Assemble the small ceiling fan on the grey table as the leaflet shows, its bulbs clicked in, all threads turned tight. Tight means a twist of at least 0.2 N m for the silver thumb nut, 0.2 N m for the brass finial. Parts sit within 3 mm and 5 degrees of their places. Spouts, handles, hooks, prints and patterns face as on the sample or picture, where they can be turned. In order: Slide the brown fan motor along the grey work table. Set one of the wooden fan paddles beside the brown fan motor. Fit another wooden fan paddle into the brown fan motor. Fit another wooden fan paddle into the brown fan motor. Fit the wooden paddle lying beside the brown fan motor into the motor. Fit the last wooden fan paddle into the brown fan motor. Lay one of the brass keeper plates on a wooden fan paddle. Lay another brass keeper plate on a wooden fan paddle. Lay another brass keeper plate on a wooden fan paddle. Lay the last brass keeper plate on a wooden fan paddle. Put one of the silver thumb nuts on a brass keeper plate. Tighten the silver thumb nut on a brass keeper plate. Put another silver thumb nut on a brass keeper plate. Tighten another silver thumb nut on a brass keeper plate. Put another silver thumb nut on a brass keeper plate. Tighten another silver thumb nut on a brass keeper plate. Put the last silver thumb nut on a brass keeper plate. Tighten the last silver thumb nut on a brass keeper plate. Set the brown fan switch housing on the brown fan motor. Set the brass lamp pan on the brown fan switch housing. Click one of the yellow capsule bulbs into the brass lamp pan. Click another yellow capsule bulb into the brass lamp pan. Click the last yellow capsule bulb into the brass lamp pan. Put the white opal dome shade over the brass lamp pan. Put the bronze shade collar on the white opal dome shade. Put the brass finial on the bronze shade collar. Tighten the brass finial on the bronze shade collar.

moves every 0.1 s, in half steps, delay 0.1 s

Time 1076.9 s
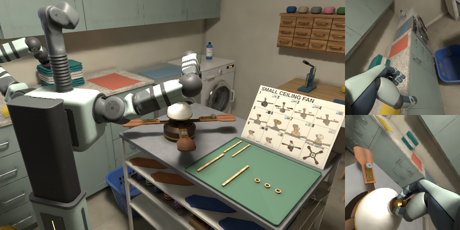C524 R506619569500600500444499583017t507523603i517549603m504555606r489549602e517576485 L338606603500600500491500400048t513491604i517430606m504430605r490429603e286562538

Rt514530487m500484493r501495498
Rt511523492i499493497m500488495r500497499
Rt503508498i499498499m500496499r500500499
Rt499500500i499500500m501500500r500502500
Rt499500500i500501500m500501500
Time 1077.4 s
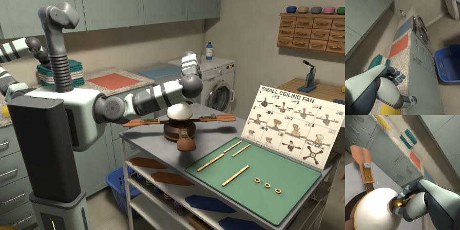C524 R506619569500600501445499584017t507522604i518549604m504555606r489547601e517576484 L338606603500600500491500400048t513491604i517430606m504430605r490429603e286562538

Rt500499500r500502501
Ri500501500m500501500r500502500
Rt500498500i500502500m500503500r500504500
Rt502495500i500508500m500507499r500509500
Rt504494500i499511500m500506499r500511500
Rt505497500i499512500m500503499r500510500
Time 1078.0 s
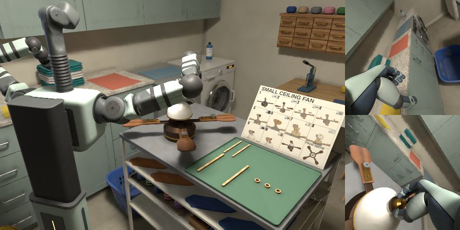C524 R506619570500600501446499584026t507519604i518553604m504560606r489553602e517576484 L338606603500600500491500400048t513491604i517430606m504430605r490429603e286562538

Rt504500501i500506501
Ri500501501
R498498499498494499500
R499498497498456499500
R502500497498416499500
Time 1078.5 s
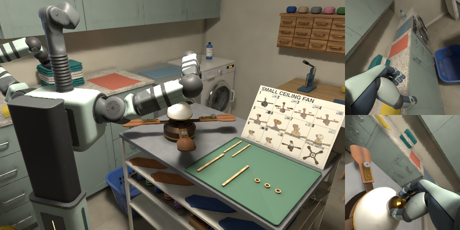C524 R506619570500600500444500583035t512516605i517563605m504563605r489563602e517576485 L338606603500600500491500400048t513491604i517430606m504430605r490429603e286562538

R503500499500398500500t501500500
R500498500502402501500
R497494501503434499500
hold
hold
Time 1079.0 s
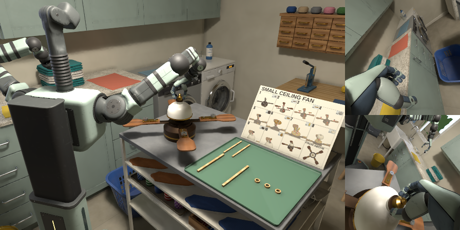C524 R507619570500600500403500523034t513516605i517562605m504563605r489563602e504561508 L338607604500600500491500400048t513491604i517430606m504430605r490429603e286562538

Rt500502500i500498500r500499500
Rt500506500i500495500m499496500r500496500
Ri500494500
Rt500506500i500494500m500496501r500496500
Rt500501500i500494500m500496501r500496500
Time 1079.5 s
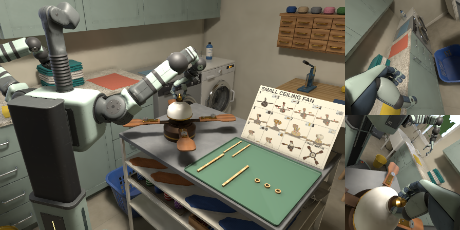C524 R507619570500600500402500521027t513520605i517558606m503560605r489560602e504560508 L338606603500600500491500400048t513491604i517430606m504430605r490429603e286562538

Ri500494500m500495500r500496500
R498498496i500498499m500494499r500496500
Ri500499499m500494499r500496500
Rm500497500r500496500
Rt500507498i500495499m500500499r500494500
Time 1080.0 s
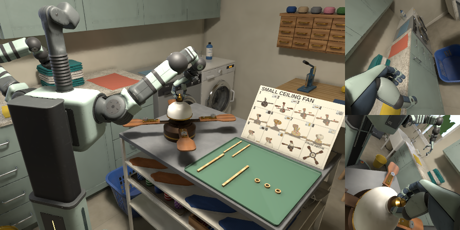C524 R506619570500600500402500521023t513519605i517554605m503554605r489554602e504560508 L338606603500600500491500400048t513491604i517430606m504430605r490429603e286562538

Rt501512497i500493499m500499499
Rr500496500
Rt501510498m500497499
Ri500493498
hold
Rt501510498
Rt501511498
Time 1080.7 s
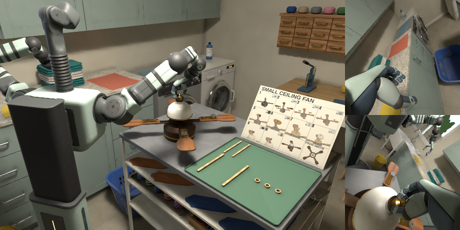C524 R507619570500600500402500521021t513521605i518553606m503554605r489548602e504560508 L338606604500600500491500400048t513491604i517430606m504430605r490429603e286562538

R499498497500502500500t501513497i499492498
R498500496500526500500t502523493i499487496m501494498
R497500498499552502500t504532486i499481492m501491496
R498498496501564503500t505535484i499480491m501491496
R498498499502562501500t505536483i499480491m500489496
R497498501500542500500t504529488i498484493m500490496
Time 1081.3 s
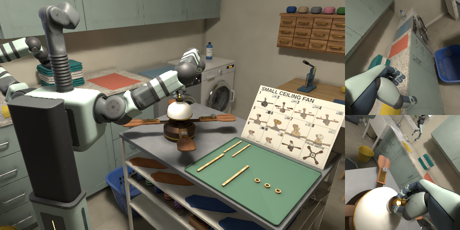C524 R506619569499600500416499554016t511524604i519551605m504555605r489548602e512567497 L338606603500600500491500400048t513491604i517430606m504430605r490429603e286562538

Rt506526490i499485494
R501498506501504498500t510530487i502483493m501488495r501496498
Rt510533484i499483492m501487494r501495498
Rt510535483i498482492
R499496502500504500500r500499500
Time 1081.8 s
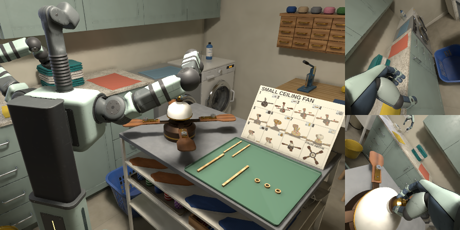C524 R506619569499600500424500565016t510524604i516550605m504555605r490545601e515572491 L338606603500600500491500400048t513491604i517430606m504430605r490429603e286562538

R502498504500530500500r500498500
R501498503500556500500
R501498503501548498500
R502498504
R504498505500506500500t512535482i499485493r501498499
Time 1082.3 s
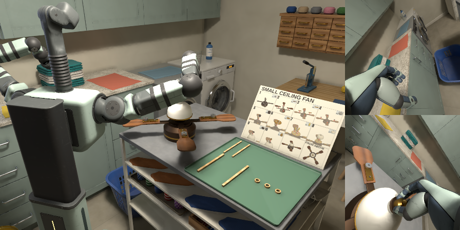C524 R506619569500600500445500583016t508523604i517548604m504555605r489547602e517576485 L338606603500600500491500400048t513491604i517430606m504430605r490429603e286562538

hold
Rt500522490i500489495m500489496
Rt496495503i502497499m500499500r500499500
Rt494481508i502502501m500506502r499502501
R509498494t493482507i501503501m500506501
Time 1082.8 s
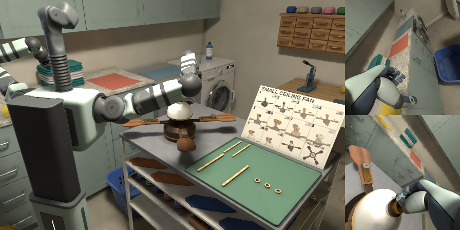C524 R505619570500600500446500584000t524544597i517545603m504551604r490545601e517576485 L337606604500600500491500400048t513491604i517430606m504430605r490429603e286562538

Rt493483506i500502500r499503500
Ri500501500m500503500
Rt493488503i500502500m500504500r500503500
Rt492486501i500509500m500507500r500508500
Rt490485500i500513500m500508500r501511500
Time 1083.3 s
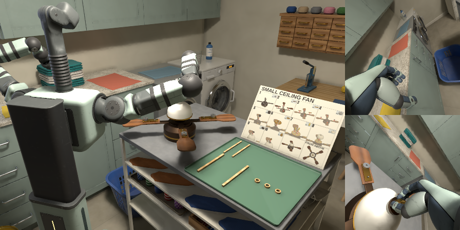C524 R506619570500600500446500584017t519525604i518551605m504558605r489549602e517576485 L338606603500600500491500400048t513491604i517430606m504430605r490429603e286562538

Rt491487500i500514500m500505501r500511500
Rt497496501i500507501m500501501r500508500
Rt501502501i500501501
R498498496500494500500m500498500
R499498497500460500500i500498500
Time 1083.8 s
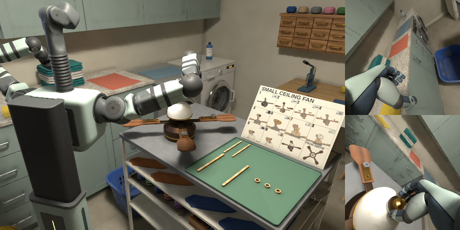C524 R506619570500600500446500584037t512514604i517564606m504563606r489562602e517576485 L338606603500600500491500400048t513491604i517430606m504430605r490429603e286562538

R504500498501420498500
R503500499501398498500t500501500
R499498502500396500500
R496494502503430499500
R496492500503472499500
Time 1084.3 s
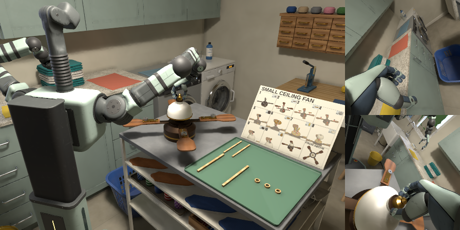C524 R507620570500600499404500527034t513516605i517562605m504562605r489562602e507563505 L338606604500600500491500400048t513491604i517430606m504430605r490429603e286562538

hold
Rt500502500i500498500m500498500r501499500
Rt500505500i500495500m500495500r501496500
Rt500505500i500495500m500495500
Rt500505500i500495500m500495500r500496500
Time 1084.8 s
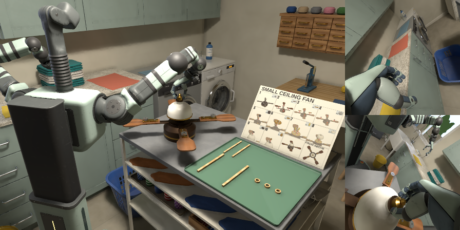C524 R507619570500600500402500521028t513519605i517559605m504559605r490560602e503560509 L338606603500600500491500400048t513491604i517430606m504430605r490429603e286562538

Rt500502500i500495500m500495500r500496500
Rt500500499i500495500m499495500r500496500
Ri500494500m499495500r500496500
Rt500503499i500498499m500499499r500495500
Rt501508499i500497499r500494500
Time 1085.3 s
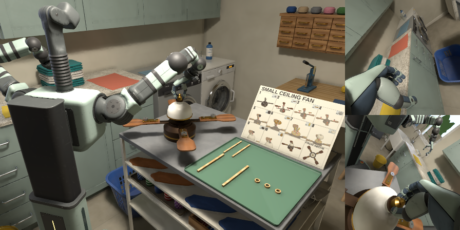C524 R506619570500600500402500521022t513519604i518554606m503553606r490554602e503560509 L338606603500600500491500400048t513491604i517430606m504430605r490429603e286562538

Rt501513498i500495498m501499499
Rt501514497i500494498m500498499
Rm500497499
Ri499492498m500496499r500499500
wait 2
R498500496500528500500t501515496i500491497m500496498e526516459
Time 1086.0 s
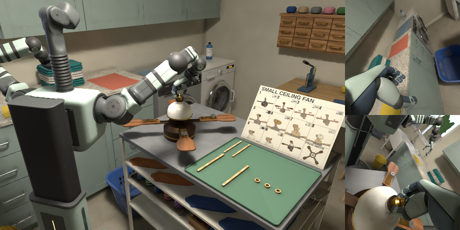C524 R507619570500600500402500521020t513522604i517554606m503554605r490548602e503560509 L338606603500600500491500400048t513491604i517430606m504430605r490429603e286562538

R497500498500556500500t503526491i500485495m500492497
R498498496502568501500t505535484i499480492m500490496
R498498499500562500500t508536484i499481492
R497498501500540500500t511535484i499480492m501488495r500499500
Rt514534484m501487494
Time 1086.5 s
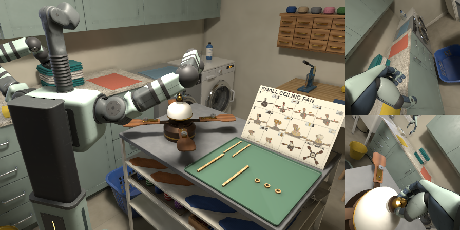C524 R507619570500600500422500562017t504524603i518552605m503554606r490548602e513569493 L338606603500600500491500400048t513491604i517430606m504430605r490429603e286562538

Rt516534484m501486494
hold
R498498499500506500500t517535483
R497500501500532500500
R497500501500558500500
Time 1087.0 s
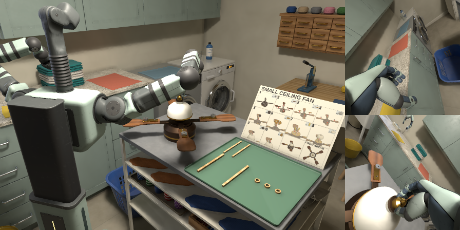C524 R507619570500600500426500567017t504523603i519551605m504554605r490547602e514570491 L338606603500600500491500400048t513491604i517430606m504430605r490429603e286562538

R497498498500548500500t519536482
hold
R501498503
Rt509533483m500484493r500499500
Rt494512495m500488496r500496499
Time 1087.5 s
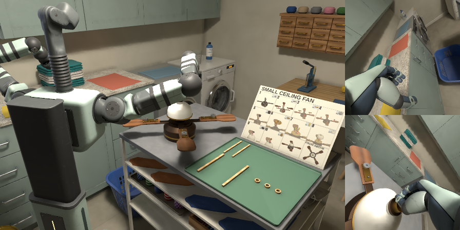C524 R505619571500600500445500584000t524546595i518545603m503550604r490547602e516575485 L337606604500600500491500400048t513491604i517430606m504430605r490429603e286562538

R509486494t491499503i500491497m500493498r500497499
R510472492t490493505i500495499m501496499r500499500
R509462494t490491505i500496499m501496498
R506464494t489491506m501494499
R500472496t489490506i500498500m500498500
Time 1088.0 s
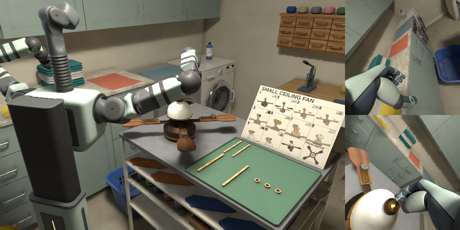C524 R506614570500600500446500584000t524545597i517545604m503547604r490545602e515573485 L338606603500600500491500400048t513491604i517430606m504430605r490429603e286562538

R499484497t489490505i500499500
Rt489490504i500500501
Rt490489504i500501501m500500501r500499501
Rt492492503i500499501m500499501
R500486496t497491501i500507500m500507500r500507500
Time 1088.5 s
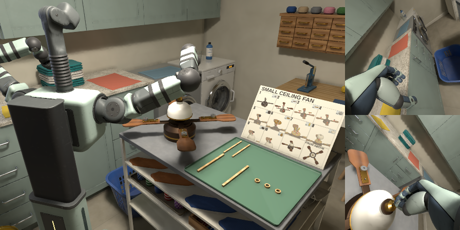C524 R506611570500600500446500584000t515533603i517546606m503545605r490545602e515571486 L338606604500600500491500400048t513491604i517430606m504430605r490429603e286562538

R505466492t499490501i500510500m500510500r500508499
R526460478t499489501i501513499m500513500r500513500
R554468459t500488501i501512500m500513501r500511500
R576478444t500488500i501512500m500512500r500512500
R583486436t500488500i500512500m500512500r500513500
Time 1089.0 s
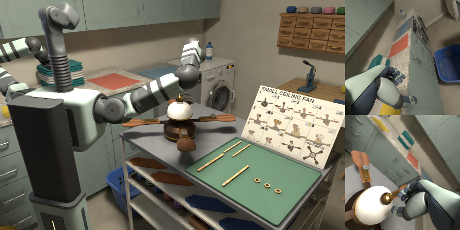C524 R514604565500600500446500584028t513519605i518560605m503560605r490558602e513568485 L338606604500600500491500400048t513491604i517430606m504430605r490429603e286562538

R575490441t500488500i500512500m500511500r500514500e488476490
R560492453t500489500i500510500m500510500r500512500e483470497
R538492470i500507500m500507500e486478503
R516496486e492490502
Re498498503
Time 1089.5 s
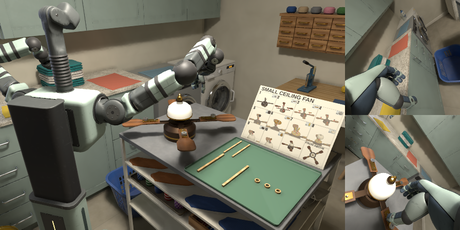C524 R530602553499600500446499584058t513504605i518575606m503575605r490575602e511563483 L338606603500600500491500400048t513491604i517430606m504430605r490429603e286562538

hold
hold
hold
hold
hold
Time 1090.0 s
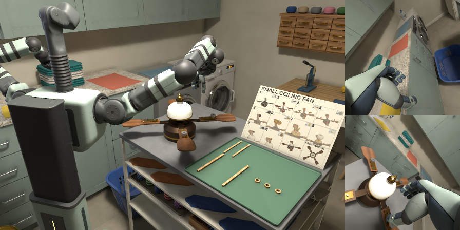C524 R530602553500600500446500584060t513503604i518576606m503575605r490576602e510562483 L338606603500600500491500400048t513491604i517430606m504430605r490429603e286562538

hold
hold
hold
hold
hold
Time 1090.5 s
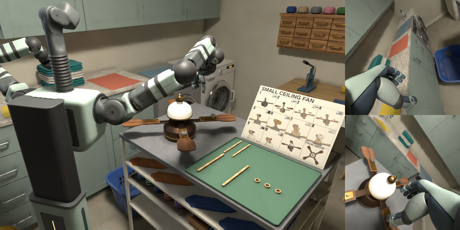C524 R530602553500600500446500584060t513503604i518576606m503575605r490576602e510562483 L338606603500600500491500400048t513491604i517430606m504430605r490429603e286562538

done
